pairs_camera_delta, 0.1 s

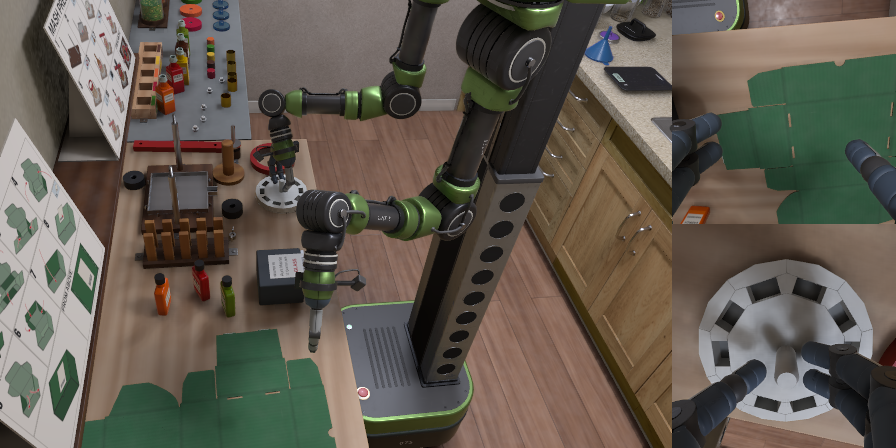R -155 -119 1708, -9 71 70, -51 -64 58, 26, tips 0 -22 146, 12 21 146, -12 21 147. L -42 187 1139, -9 71 69, -1 70 -72, 90, tips 0 54 145, 12 -53 147, -12 -53 147. Base. Camera 1170, 9 -71 -69

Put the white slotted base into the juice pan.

R: position x=+1 y=+1 z=+0 grip=-8 thumb thumb_x=+0 thumb_y=+4 thumb_z=+0 index index_x=+0 index_y=-4 index_z=+0 middle middle_x=+0 middle_y=-5 middle_z=+0 | L: position x=+0 y=+0 z=+0 grip=-1 thumb thumb_x=+0 thumb_y=+0 thumb_z=+0 index index_x=+0 index_y=+0 index_z=-1 middle middle_x=+0 middle_y=+0 middle_z=-1 | base forward=+0 left=+0 turn_left=+0.0
